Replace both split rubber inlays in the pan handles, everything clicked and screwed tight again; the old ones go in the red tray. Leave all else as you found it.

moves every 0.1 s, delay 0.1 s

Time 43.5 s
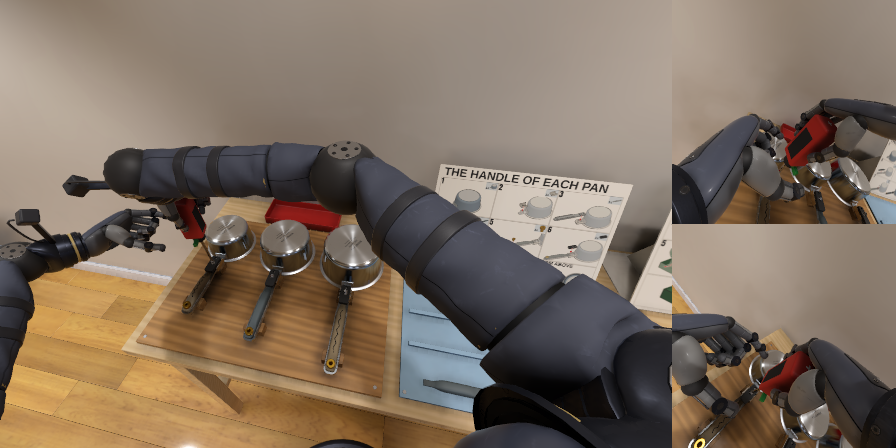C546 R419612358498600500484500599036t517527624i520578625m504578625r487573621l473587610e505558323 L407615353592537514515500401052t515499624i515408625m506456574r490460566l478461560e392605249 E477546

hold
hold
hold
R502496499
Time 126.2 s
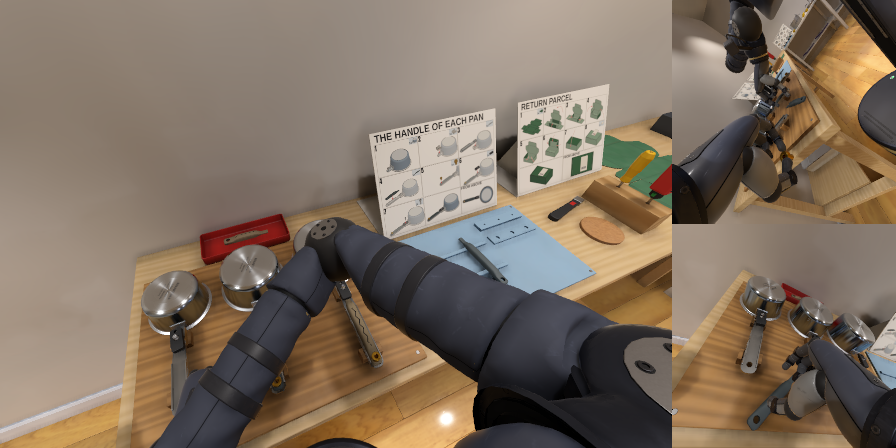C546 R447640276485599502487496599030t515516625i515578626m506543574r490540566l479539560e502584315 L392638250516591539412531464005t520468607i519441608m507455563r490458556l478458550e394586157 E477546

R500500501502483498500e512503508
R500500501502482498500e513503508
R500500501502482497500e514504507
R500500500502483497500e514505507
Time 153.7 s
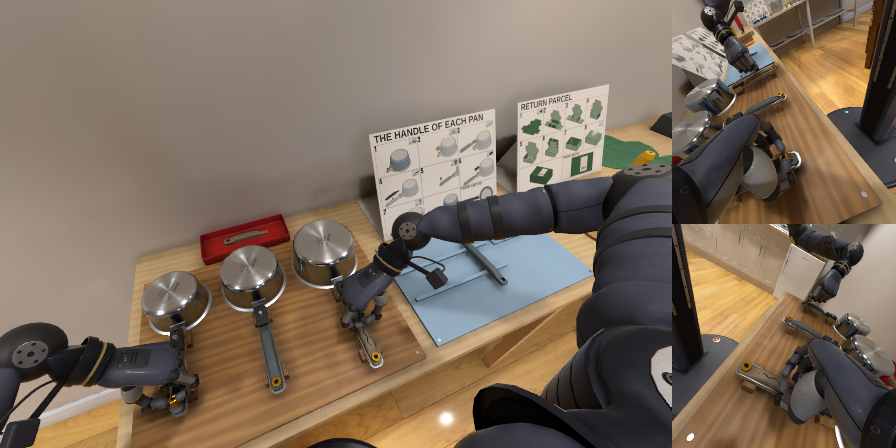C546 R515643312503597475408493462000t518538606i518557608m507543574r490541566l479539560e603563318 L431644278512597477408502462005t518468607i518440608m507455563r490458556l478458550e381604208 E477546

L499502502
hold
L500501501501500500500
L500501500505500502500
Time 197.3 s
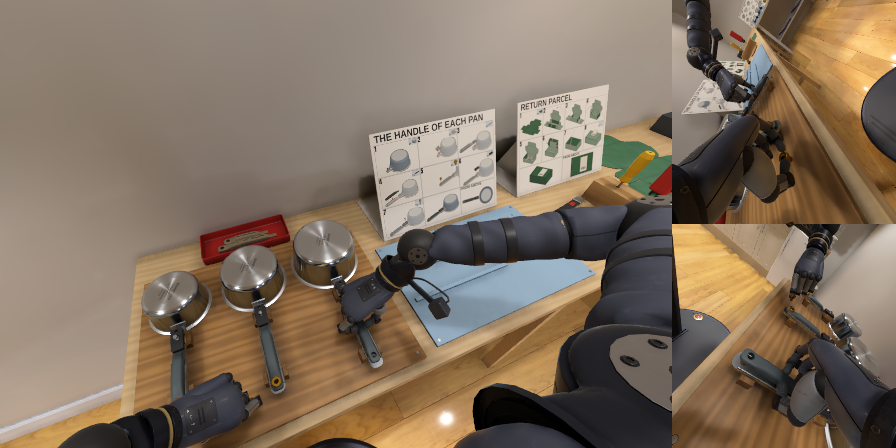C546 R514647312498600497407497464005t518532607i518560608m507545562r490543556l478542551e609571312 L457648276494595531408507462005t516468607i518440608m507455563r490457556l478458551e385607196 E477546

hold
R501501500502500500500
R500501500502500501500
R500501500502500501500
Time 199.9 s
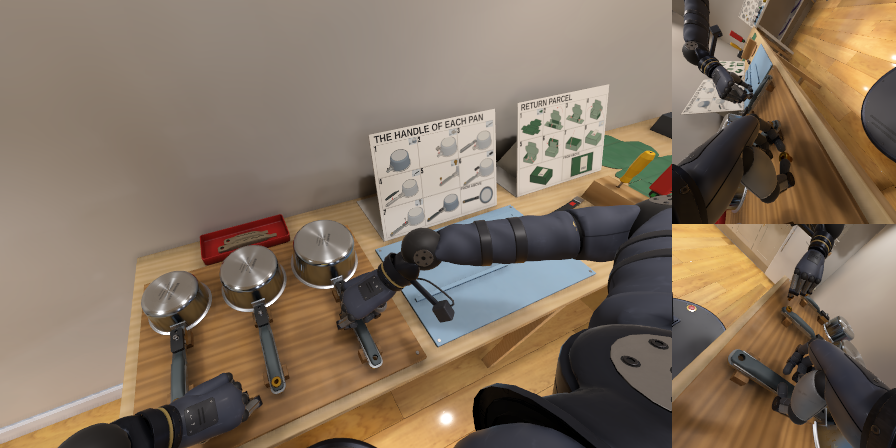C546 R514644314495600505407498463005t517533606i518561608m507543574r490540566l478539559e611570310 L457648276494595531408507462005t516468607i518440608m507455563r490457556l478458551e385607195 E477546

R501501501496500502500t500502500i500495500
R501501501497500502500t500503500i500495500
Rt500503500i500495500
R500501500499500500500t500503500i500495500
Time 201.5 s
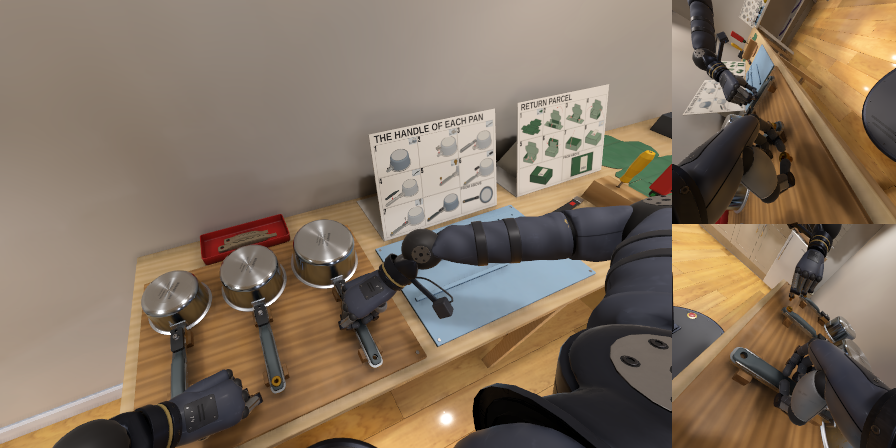C546 R514647314493600499408493463004t517533605i518561607m507544574r490540566l478539559e610570311 L458644277494595531408507462005t517468607i518441608m507455563r490457556l478458551e385607197 E477546

R501471503500501500500t500498501i500500501 L516482534498500499500
R507472514500506499500t500502500i500496500 L522488540498500499500
R513474528500512499500 L528494540497501499500
R517477536499516499500i500498499 L536497531497501499500
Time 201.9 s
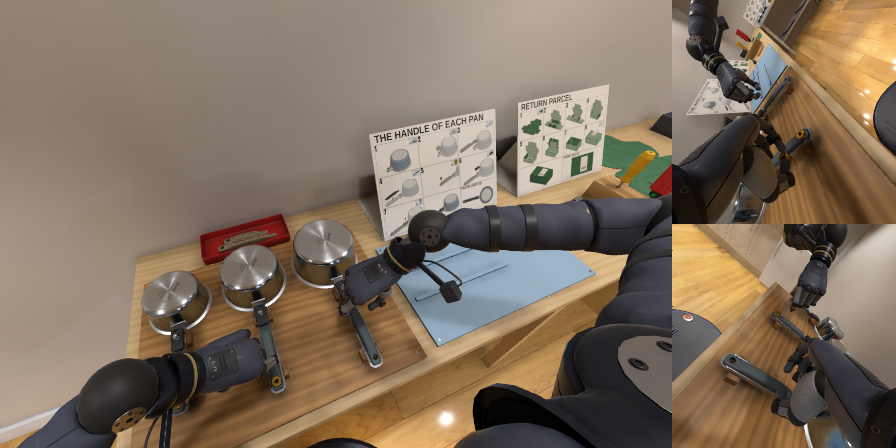C546 R516636318493600500405494468009t517530607i517564609m507544574r490540566l478539559e613567309 L465638292496596528408507462005t517468607i518441608m507455563r490457556l478458551e391615215 E477546

R518479538499518498500 L544498520497500499500t500494496
R518480538500518498500 L548498509497500499500t501493496i502508496
R518480538500518498500 L550499503497500499500t500494496i501507496
R519480539500518498500 L550499501498500498500t501493496i501508496
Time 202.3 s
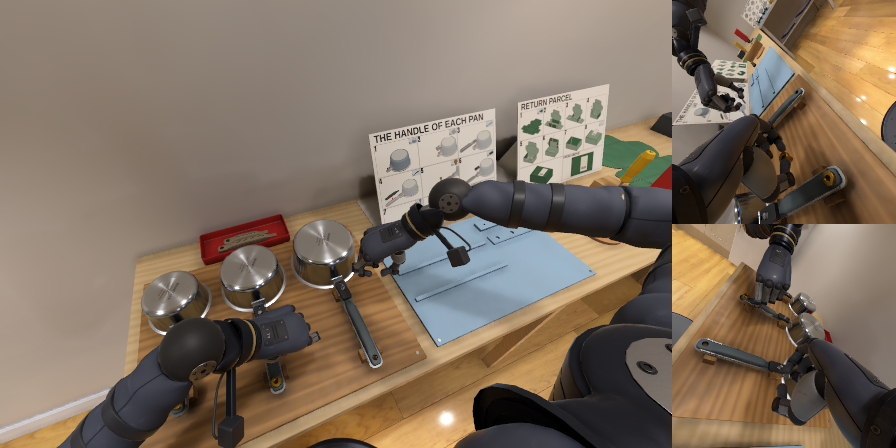C546 R523626334495600500400496494007t517531607i518563608m507544574r490540566l478539559e617562304 L484638299497597522407506463005t517468607i519441609m507455563r490457556l478458551e405623234 E477546

R518480538500518498500 L550500501498500498500
R518480537500518498500 L550500501497500499500t501494497i502507497
R516482534500516498500 L550500501497500499500
R513486527500512498500 L548500501498500498500t500493496i501508496e542504514
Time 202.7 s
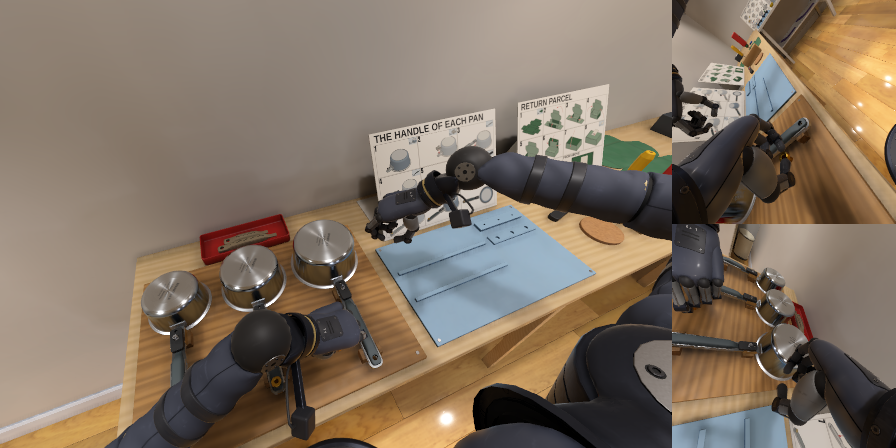C546 R531618350498600500402498520007t517531607i518563608m507544574r490540566l478539559e619560302 L506638299499598518408506462005t517468607i519441609m507455563r490457556l478458551e422627244 E477546

R508490518500509499500 L542503501498501498500t501492495i501509495e537503509
R504495509 L528508500t501490494i501510494
L513513500t501489494i502511494
L504510500i502512493
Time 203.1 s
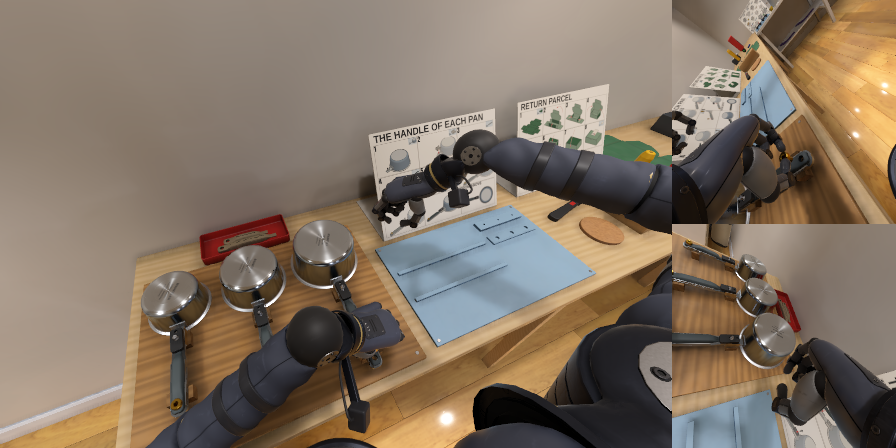C546 R534615357499600500405499530007t517531607i518563608m507544574r490540566l478539559e619559302 L521640300501599515407506463005t517468607i518441609m507455563r490457556l478458551e436628248 E477546

hold
hold
R500500500 Lt501492495i502508495
Lt500495497i501506497
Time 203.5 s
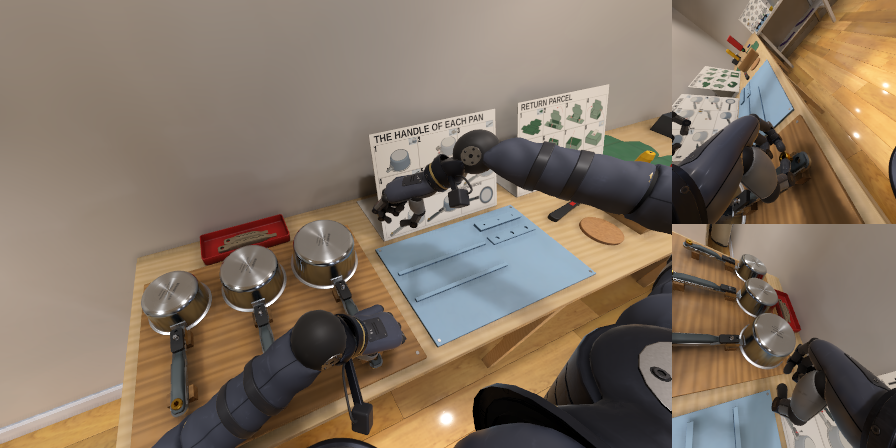C546 R534615357500600500405500530007t517531607i518563608m507544574r490540566l478539559e619559302 L521642300501599516407507463005t517468607i518441609m507455563r490457556l478458551e437629248 E477546

hold
hold
L499500500496500499500
L499500500492500498500
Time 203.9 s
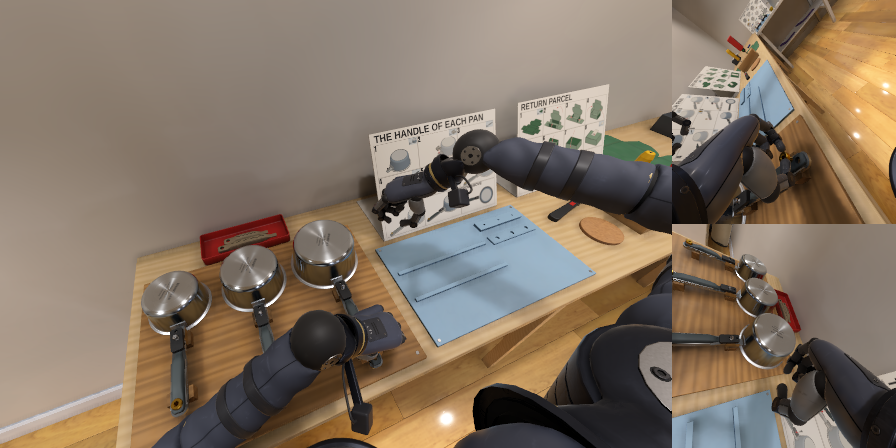C546 R534615357500600500405500530007t517531607i518563608m507544574r490540566l478539559e619559302 L521642300501599515407507463005t517468607i518441609m507455563r490457556l478458551e437629247 E477546

L499500500488500497500
L499501500486500497500
L499501500485501496500e498494511
L498501500484501496500e493491515
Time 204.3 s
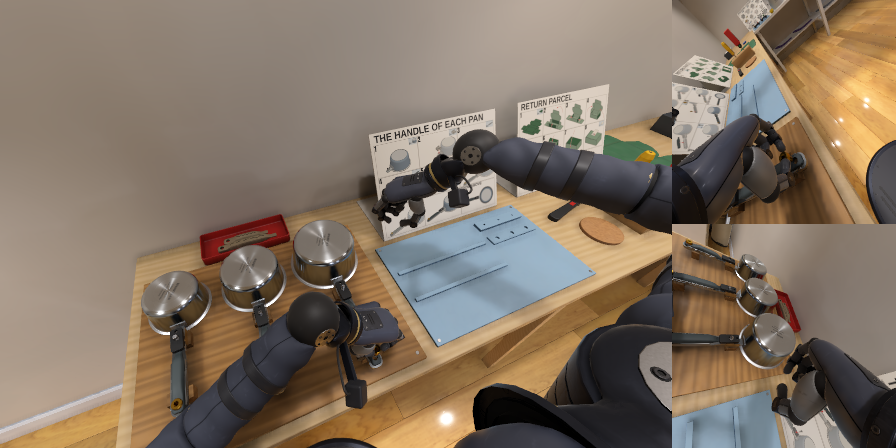C546 R534615357500600500405500530007t517531607i518563608m507544574r490540566l478539559e619559302 L521642299506600497408504462005t517468607i518441609m507455563r490457556l478458551e438628249 E477546

L498501500484500496500
L498500500486500497500e496493510
L499500499489500497500e494492510
L499501500493500498500
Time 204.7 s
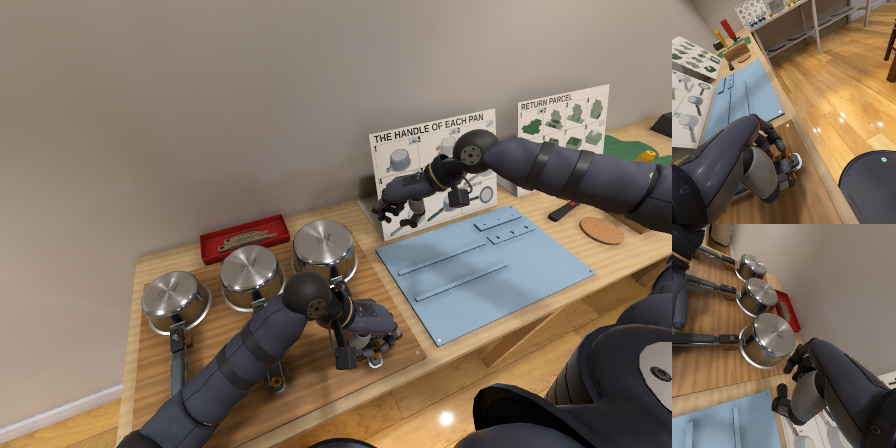C546 R534615357500600500405500530007t517531607i518563608m507544574r490540566l478539559e619559302 L521642298511597476407501462005t517468607i518441609m507455563r490457556l478458551e437625255 E477546

L500502500496500499500e497497504
L500503500
L499503501
hold
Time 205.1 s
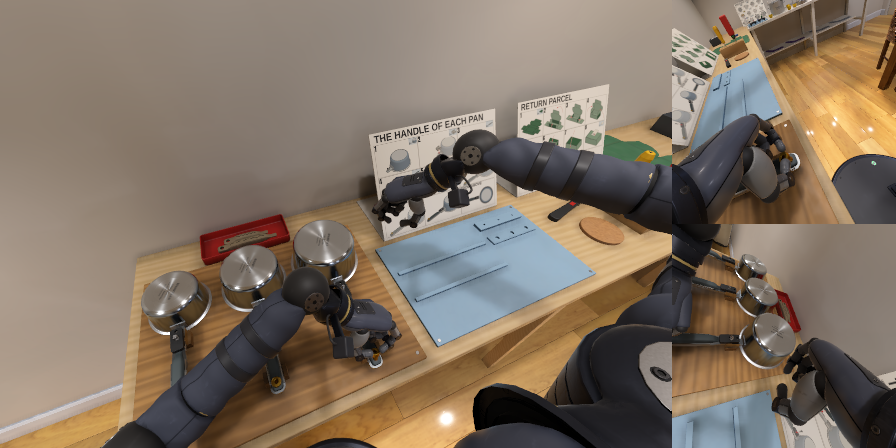C546 R534615357500600500405500530007t517531607i518563608m507544574r490540566l478539559e619559302 L521643298512595471407500462005t517468607i518441609m507455563r490457556l478458551e435623257 E477546

L499501501
L499501502
hold
L499500501501500500500
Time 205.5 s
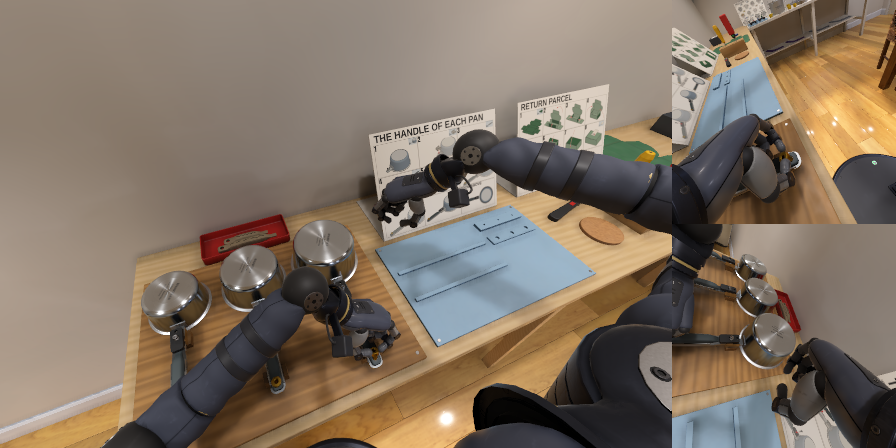C546 R534615357500600500405500530007t517531607i518563608m507544574r490540566l478539559e619559302 L520644299512595471407500462005t517468607i518441609m507455563r490457556l478458551e435623257 E477546

L500500499505500502500
L500500498510500504500
L501501497513500506500
L501501496516500507500
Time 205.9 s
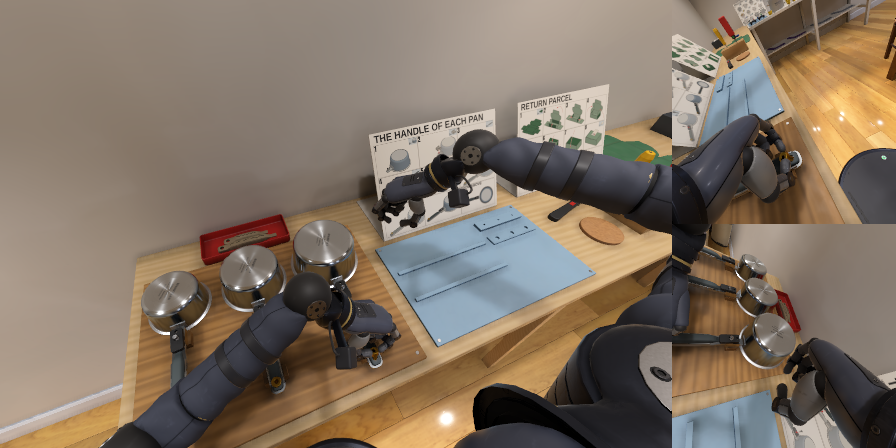C546 R534615357500600500405500530007t517531607i518563608m507544574r490540566l478539559e619559302 L520644299508598480407500462005t517468607i518441609m507455563r490457556l478458551e434623256 E477546

L501501495517500507500
L502501495517500507500
L502501496514500506500t500494496i501507496
L501500496512501504500t500495497i501506496
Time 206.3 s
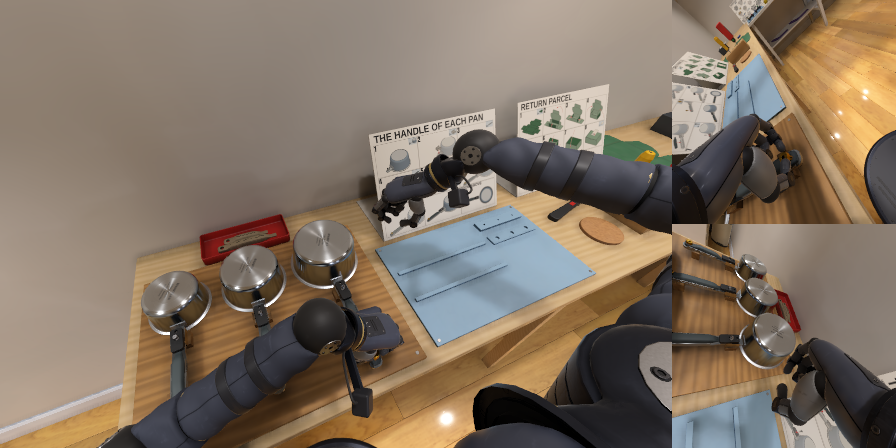C546 R534615357500600500405500530007t517531607i518563608m507544574r490540566l478539559e619559302 L521645298498600504407500462005t517468607i518441609m507455563r490457556l478458551e433624255 E477546

L501500497507501502500
L500501499502500501500
Li501506497
hold
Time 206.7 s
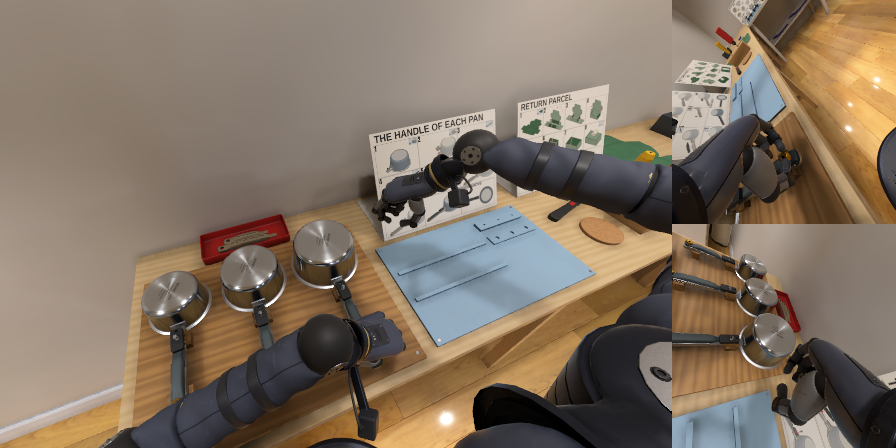C546 R534615357500600500405500530007t517531607i518563608m507544574r490540566l478539559e619559302 L521645297495599513407500462005t517468607i518440608m507455563r490457556l478458551e432624255 E477546

hold
L500501500
L500503500
L500504499
hold
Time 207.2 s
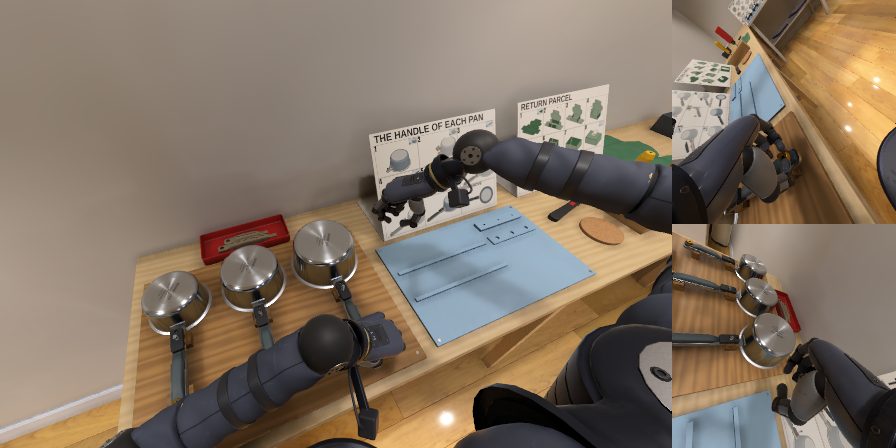C546 R534615357500600500405500530007t517531607i518563608m507544574r490540566l478539559e619559302 L521646297495599512407500462005t517468607i518440608m507455563r490457556l478458551e432624254 E477546

L500501500
hold
hold
L500503500t500494496i501507496
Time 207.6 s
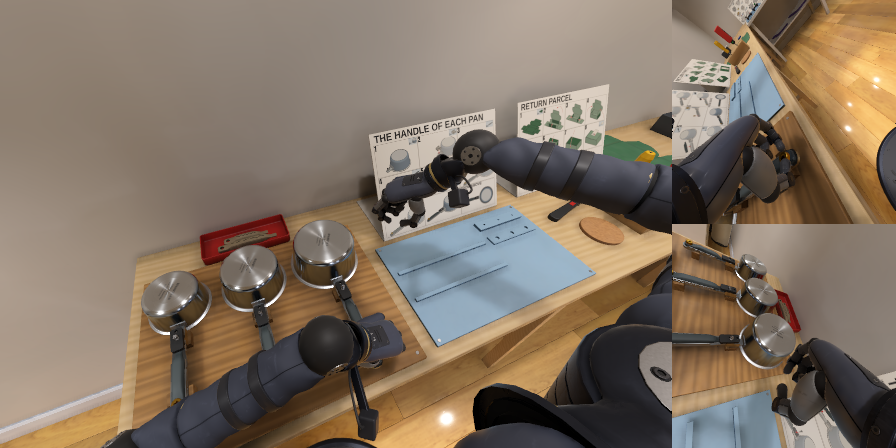C546 R534615357500600500405500530007t517531607i518563608m507544574r490540566l478539559e619559302 L521646297495599512407500462005t517468607i518440608m507455563r490457556l478458551e432625254 E477546

L500507500t501491495i502509495
L499510500t501490495i502510495
L499512500t501488494i502512494
L500513500t501486493i502514493
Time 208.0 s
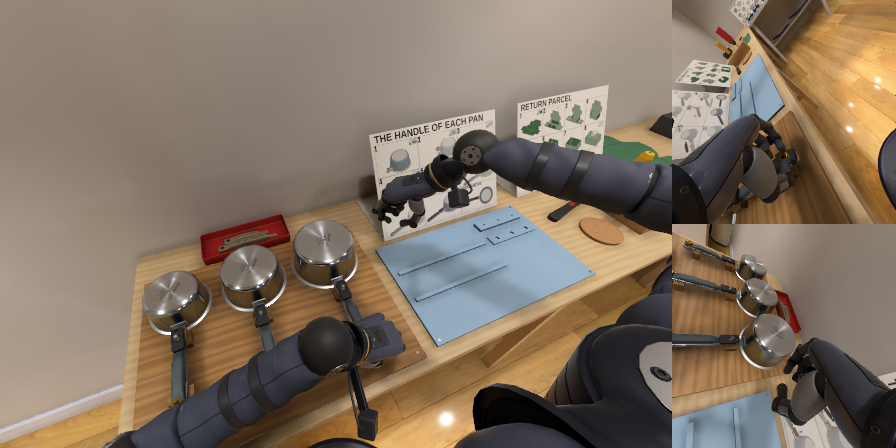C546 R535615357500600501405500530007t517531607i518563608m507544574r490540566l478539559e619559302 L521647298496599513407501462005t517468606i518440607m507455563r490457556l478458551e432625254 E477546

Lt502484492i503516492
L500511500t503483491i504517491
Lt503481490i504519490
Lt502485493i503515493
L500509500t501495498i501505498
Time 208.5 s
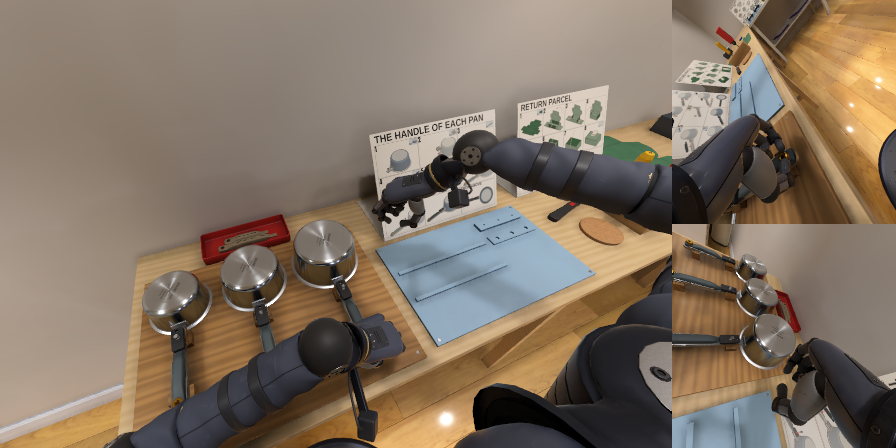C546 R535615357500600500405500530007t517531607i518563608m507544574r490540566l478539559e619559302 L521647298496599513407501462005t517468606i518440607m507455563r490457556l478458551e432625254 E477546

L500506500t500501500i500499500
L500504500t500503500i500498500
L500501500t500505502i500497500
L500498500t500505501i500496501
L500496500t500502500i499496501
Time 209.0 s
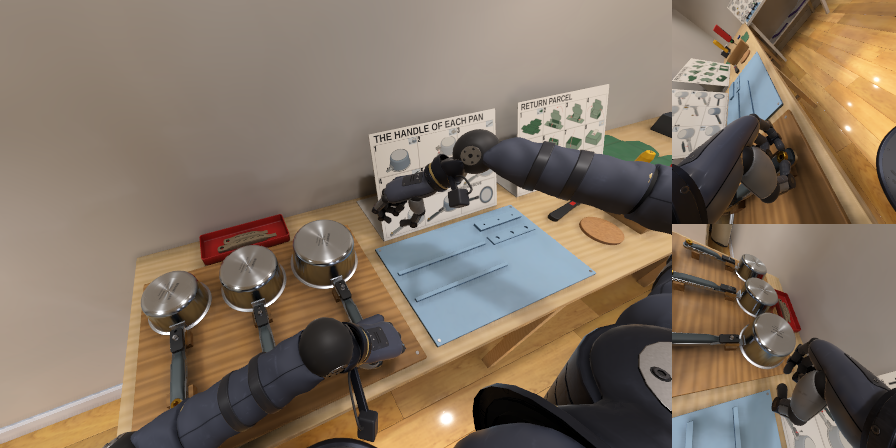C546 R534615357500600500405500530007t517531607i518563608m507544574r490540566l478539559e619559302 L521648297495599512407500462009t516470606i518439606m507455563r490457556l478458551e432625253 E477546

L500492500i499497500m500501505r500500503l500500502
L500487500i499498501m500501506r500501504l501502505
L500486500t501500500m500500506r500504505l500501503
L500489500m500500506r500502505l501502505
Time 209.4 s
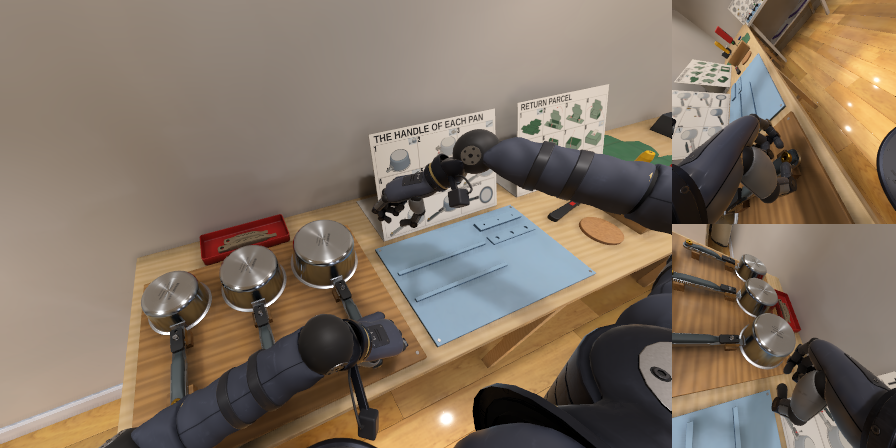C546 R534615357500600500405500530007t517531607i518563608m507544574r490540566l478539559e619559302 L521644297495599512407500462012t517473606i517434607m507456567r490458559l478459553e433624255 E477546

L500494499m500500505r500500504l500501504
Lr500499503
Lm500500502r500500502l500500502
Lr500500502
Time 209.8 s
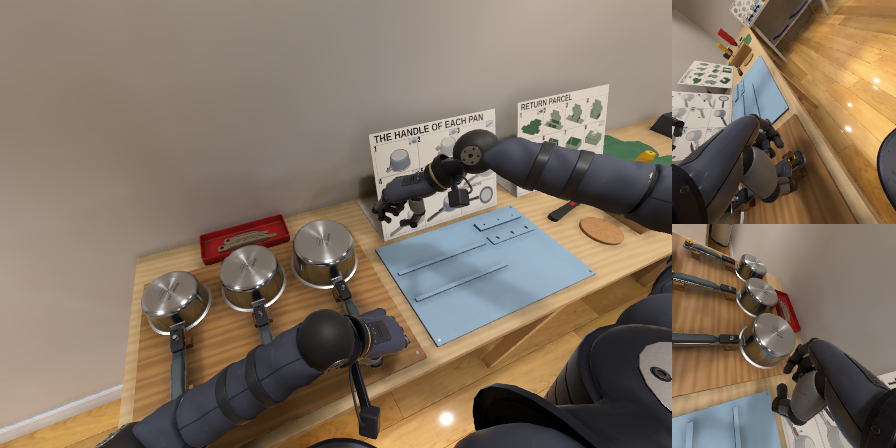C546 R534615357500600500405500530007t517531607i518563608m507544574r490540566l478539559e619559302 L521641297495599512407500462013t517473606i517434608m507456573r490459564l478461558e433623256 E477546

L499499501t500496500i500505500
L497492503502502500500t500495500i501505500r500500501
L495485507504504500500i501505500
L490487514507508500500i501506500
L486493519510511499500t500498500
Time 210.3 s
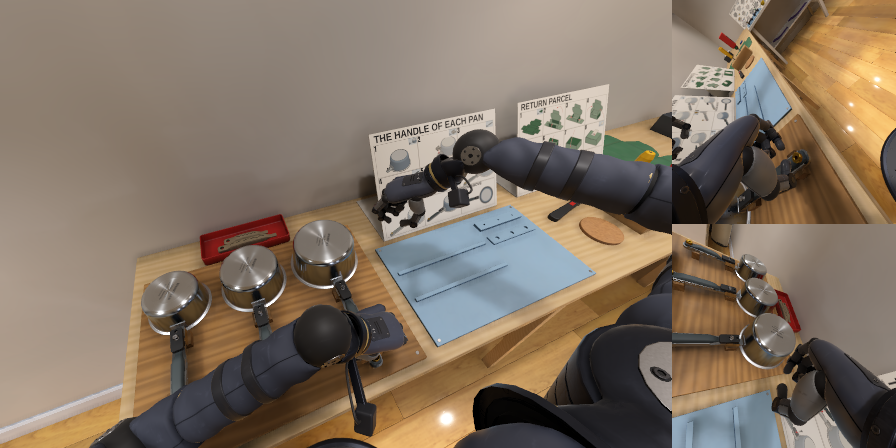C546 R534615357500600500405500530007t517531607i518563608m507544574r490540566l478539559e619559302 L520638299495599515406501465006t517469606i518438608m507457574r490459566l478460559e432622258 E477546

L483497522511513499500t500498500
L483497523511513499500t500497500
L483497523511513499500t500497500
L483498523511513500500t500500499i500502499
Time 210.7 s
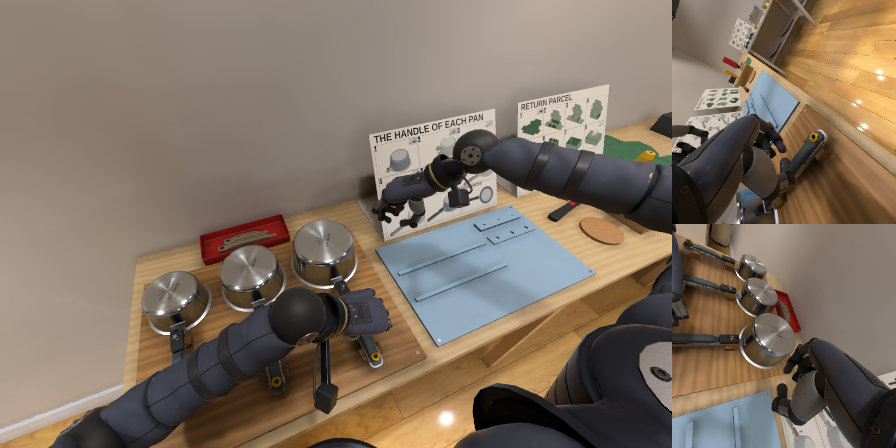C546 R534615357500600500405500530007t517531607i518563608m507544574r490540566l478539559e619559302 L514636308500595531402506483001t517466606i519443608m507456574r490460566l478460559e423617260 E477546

L483497523512514500500t501496497i501506497m500500498r500500498l500500499
L483497523511514499500t500500499i500502499m499500500r500501500l500501500
L484498521511513499500t501495498i501503498m500500498r500500498l501500499
L485498520510512499500t500500502i499496502m500500501r500500501l501500501
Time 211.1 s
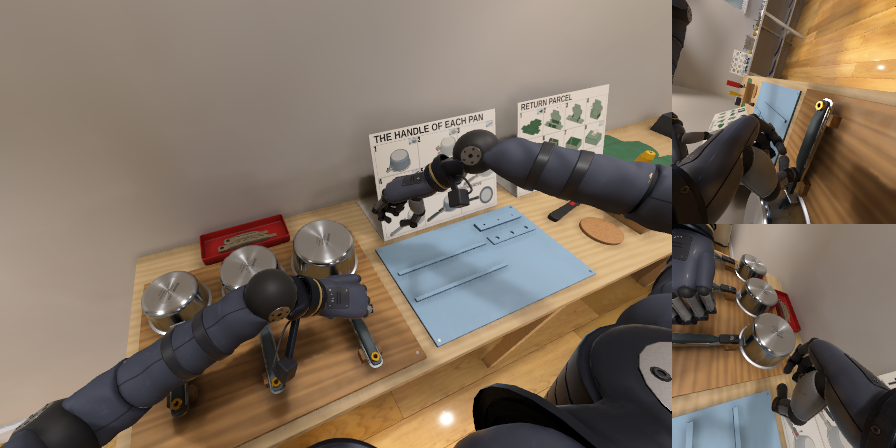C546 R534615357500600500405499530007t517531607i518563608m507544574r490540566l478539559e619559302 L507634319509589546400508504000t518463605i519447606m506457573r490460565l478461559e414612261 E477546

L488499516508509499500m500500501
L492499511505506500500l500500501
L496499505503503500500i500499500
hold
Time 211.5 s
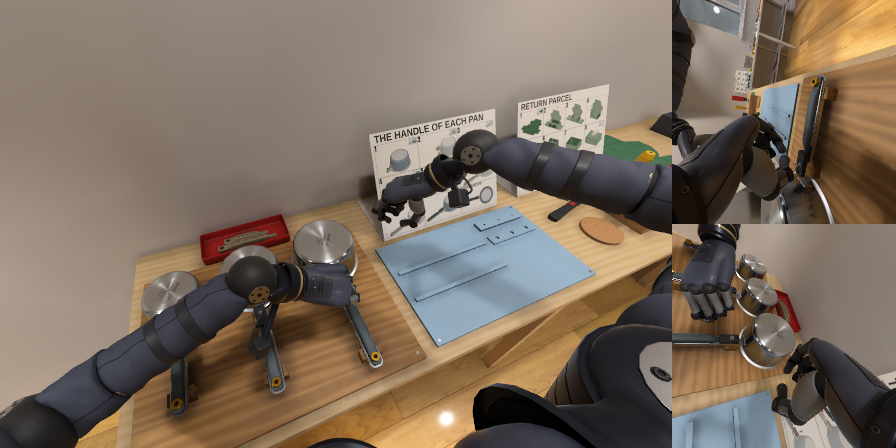C546 R534615357500600500405500530007t517531607i518563608m507544574r490540566l478539559e619559302 L502633326516583554402507518000t518462606i518444608m506457574r490460566l479461560e409608262 E477546

L500500500
hold
R500499500
R500495500e500492500 L500495500e501497499
R500487500e500485500 L500487500e501489499
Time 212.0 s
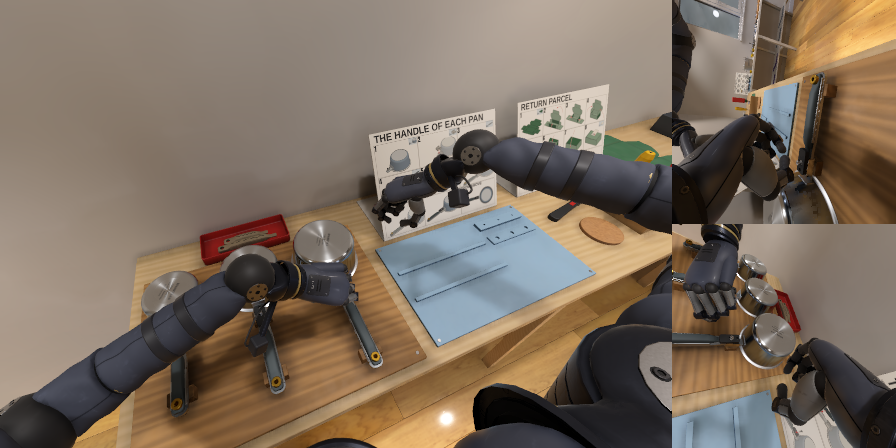C546 R534615357500600500405500530007t517531607i518563608m507544574r490540566l478539559e619559302 L502633327517582555402507519000t518463607i519444608m506457574r490460566l479461560e408608262 E477546

R500481500e500480500 L500481499e501481500
R500482499e500481500 L500481499e500481500
R500487500e500486500 L500487500e500487500
R500495500
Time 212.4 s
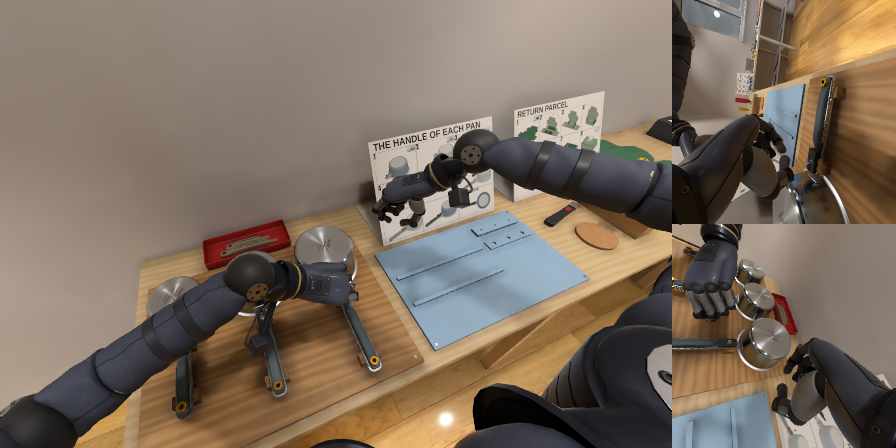C546 R534614357500600500405499530007t517531607i518563608m507544574r490540566l478539559e619558302 L502633326517582555402507519000t518463607i519444608m506457574r490460566l479461560e409608262 E477546

L500500500
hold
hold
hold
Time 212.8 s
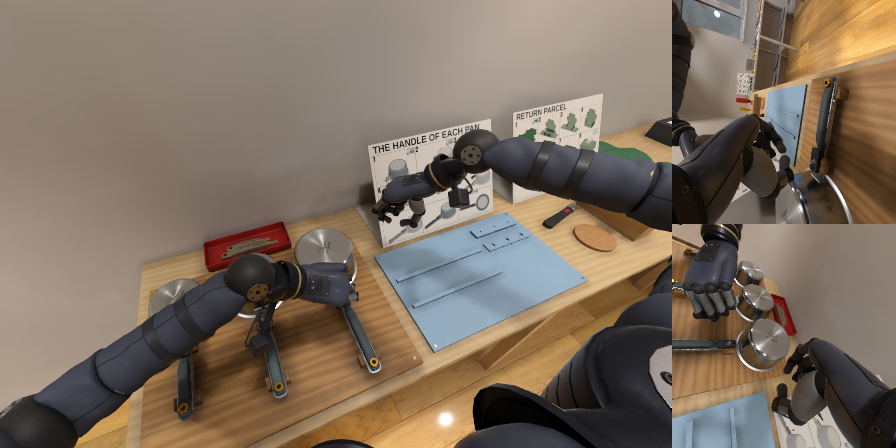C546 R534614357500600500405500530007t517531607i518563608m507544574r490540566l478539559e619558302 L502633326517582555402507519000t518463607i519444608m506457574r490460566l479461560e409608261 E477546

B500500503
B500500509
B500500517
B500500525
R498500500 B500500532
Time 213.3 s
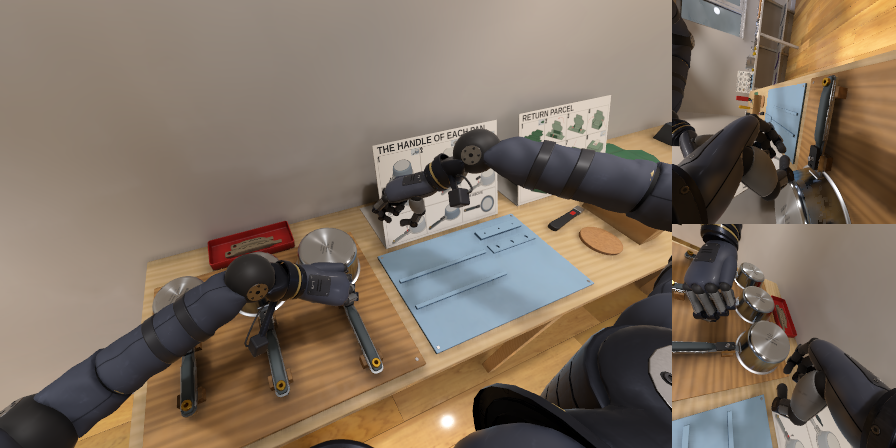C546 R534614357499600500405499530007t517531607i518563608m507544574r490540566l478539559e619558302 L502633326517582555402507519000t518463607i519444608m506457574r490460566l479461560e408608261 E477546

B500500539
L499500500 B500500545
B500500552
R499499499 B500500558
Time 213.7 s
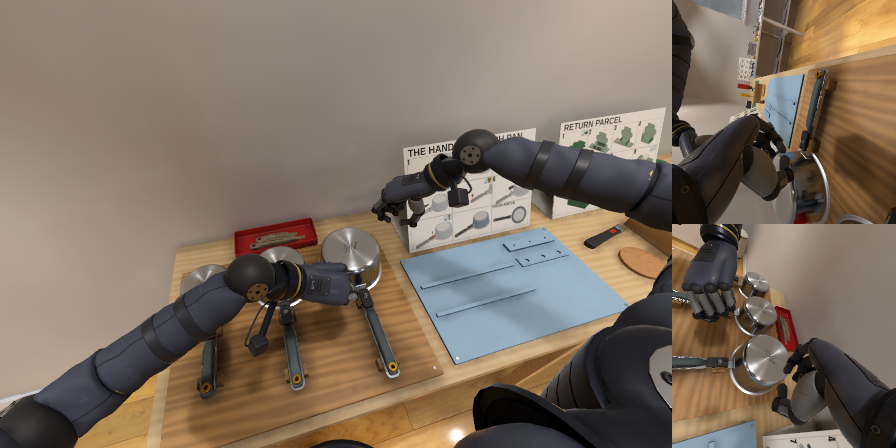C546 R534614357500600500405499530007t517531607i518563608m507544574r490540566l478539559e619558302 L502633326517582555402507519000t518463607i519444608m506457574r490460566l479461560e409608261 E477546

B500500563
L498499499 B500500568
R499500500 B500500572
B500500576
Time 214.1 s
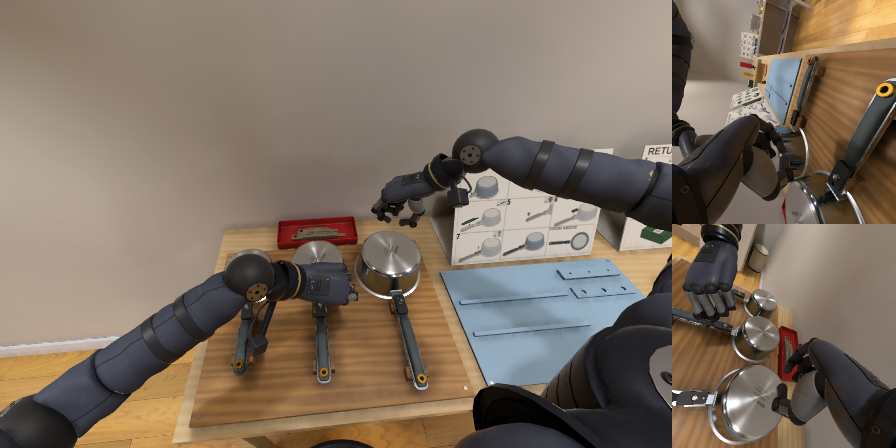C546 R534614357500600500405500530007t517531607i518563608m507544574r490540566l478539559e619558302 L501633326517582555402507519000t518463607i519444608m506457574r490460566l479461560e408608261 E477546

R499500500 L500500500 B500500579
B500500582
B500500584
B500500586
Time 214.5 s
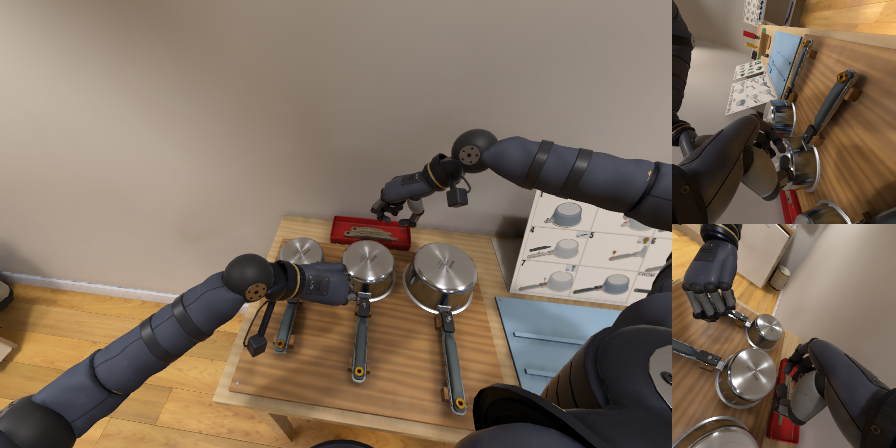C546 R534614357500600500405500530007t517531607i518563608m507544574r490540566l478539559e619558302 L501633326517582555402507519000t518463607i519444608m506457574r490460566l479461560e408608261 E477546

B500500586
B500500586
B500500585
B500500583
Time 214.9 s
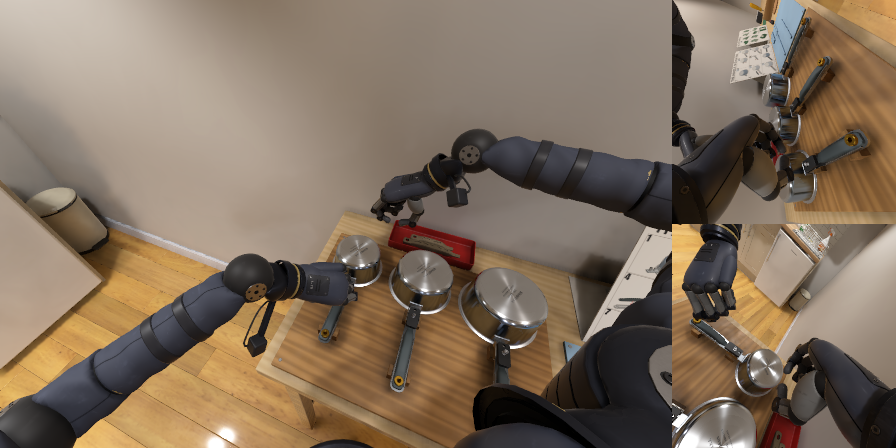C546 R534614357500600500405500530007t517531607i518563608m507544574r490540566l478539559e619558302 L501633326517582555402507519000t518463607i519444608m506457574r490460566l479461560e408608261 E477546

B500500581
B500500578
B500500574
B500500570
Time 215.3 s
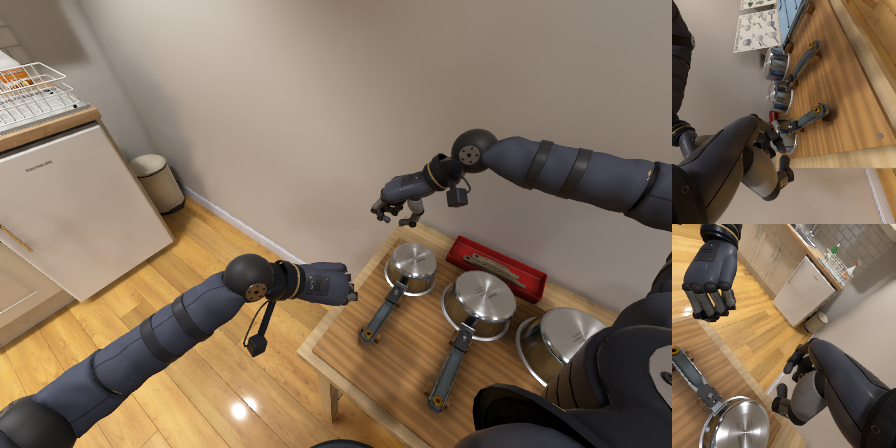C546 R534614357500600500405500530007t517531607i518563608m507544574r490540566l478539559e619558302 L501633326517582555402507519000t518463607i519444608m506457574r490460566l479461560e408608261 E477546

B500500566
B499500560
B500500554
R501499499 B500500548
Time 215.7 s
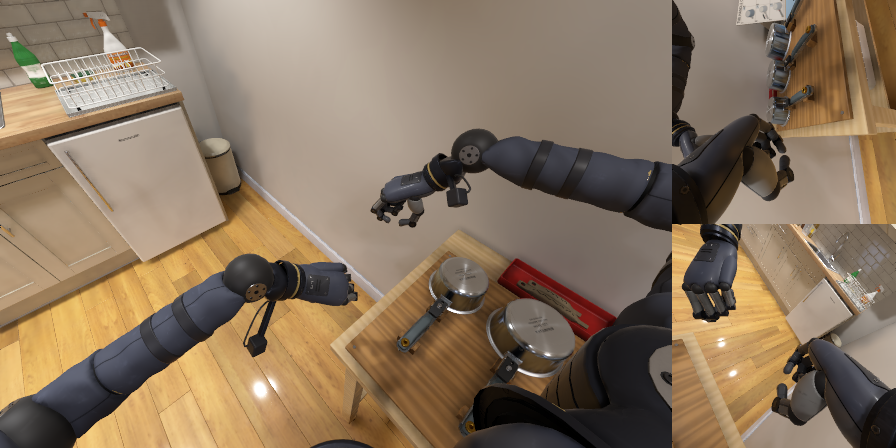C546 R534614357500600500405500530007t517531607i518563608m507544574r490540566l478539559e619558302 L501633326517582555402507519000t518463607i519444608m506457574r490460566l479461560e408608261 E477546

L501500500 B500500542
R501500500 B500500535
B500500527
B500500520
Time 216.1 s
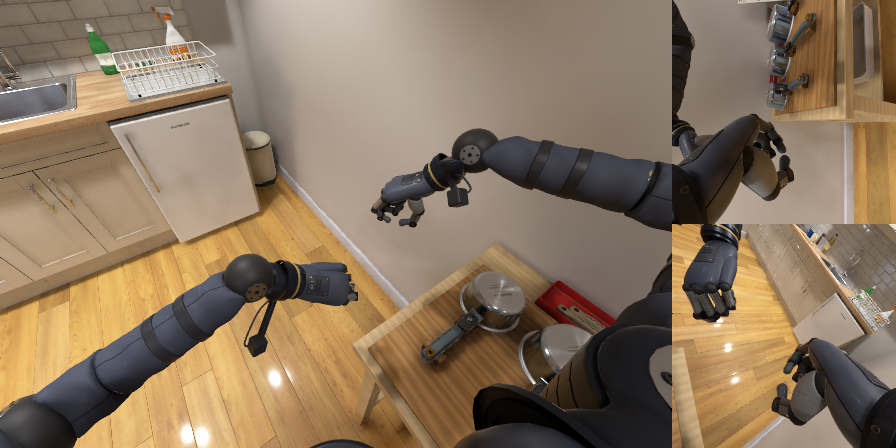C546 R534614357500600500405500530007t517531607i518563608m507544574r490540566l478539559e619558302 L502633326517582555402507519000t518463607i519444608m506457574r490460566l479461560e409608261 E477546

R501500500 B500500512
R502500500 L501500500 B499500505
B494500501
B483500500
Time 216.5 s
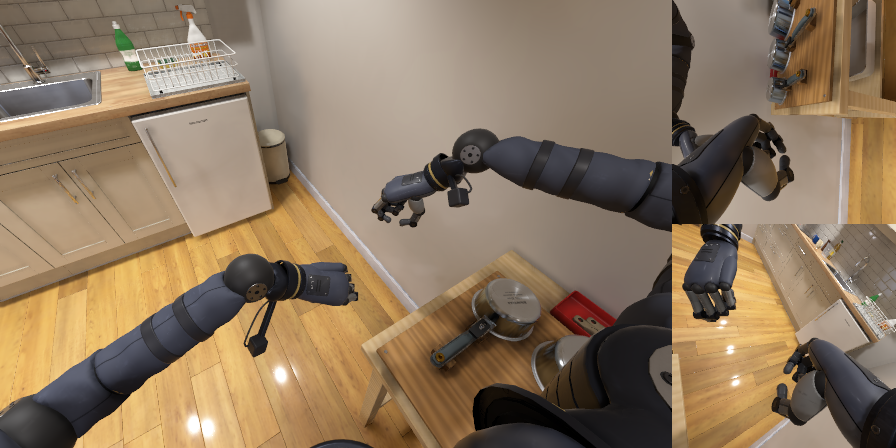C546 R534614357500600500405500530007t517531607i518563608m507544574r490540566l478539559e619558302 L502633326517582555402507519000t518463607i519444608m506457574r490460566l479461560e409608261 E477546

B470500500
B459500500
R501497495 B450500500
B442500500
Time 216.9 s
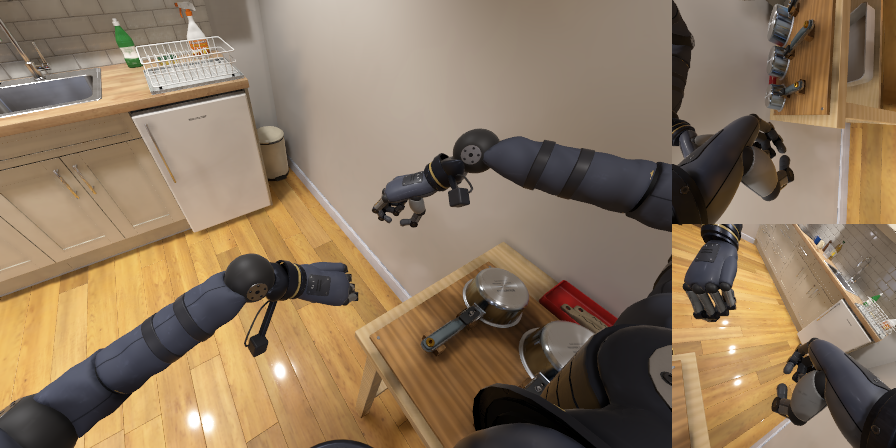C546 R535615357500600500405500530007t517531607i518563608m507544574r490540566l478539559e619558301 L502633326517582555402507519000t518463607i519444608m506457574r490460566l479461560e409608261 E477546

B437500500
B435500500
B435500500
B437500500
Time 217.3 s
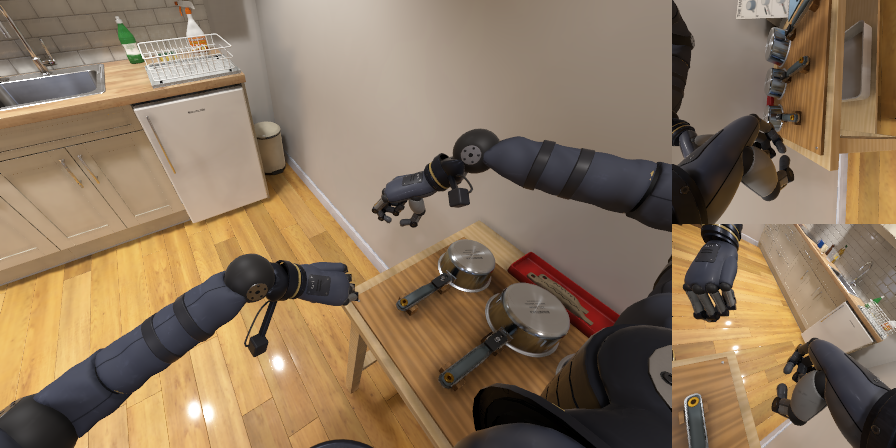C546 R534614357500600500405500530007t517531607i518563608m507544574r490540566l478539559e619558302 L502633326517582555402507519000t518463607i519444608m506457574r490460566l479461560e409608261 E477546

B443500500
B451500500
B460500501
L499501502 B471500501
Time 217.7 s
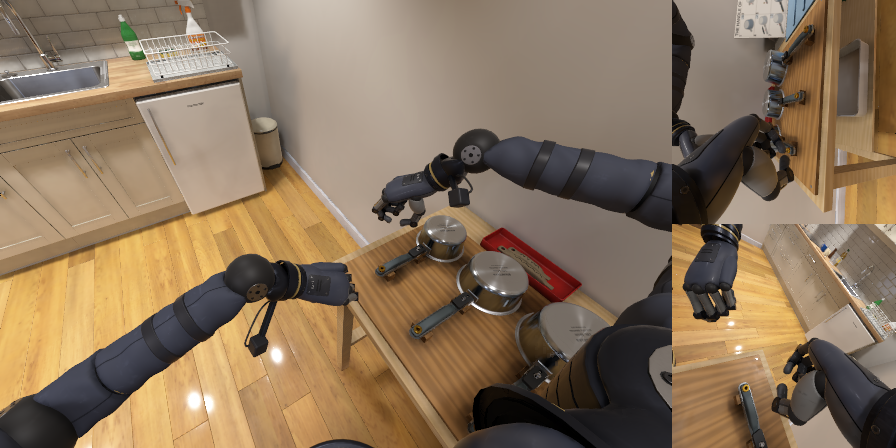C546 R534614358499600501405499530007t517531607i518563608m507544574r490540566l478539559e619558303 L502633327517582555402507519000t518463607i519444608m506457574r490460566l479461560e408608262 E477546

B484500500
B495500497
B500500491
B501500480
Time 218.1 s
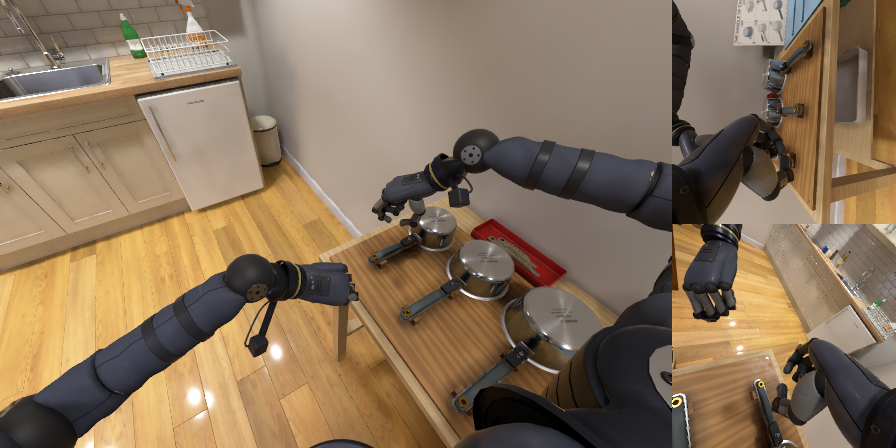C546 R534614358499600501405499530007t517531607i518563608m507544574r490540566l478539559e619558303 L502633327517582555402507519000t518463607i519444608m506457574r490460566l479461560e408608262 E477546

B500500468
R503499498 B500500457
L502499499 B500500448
B500500440
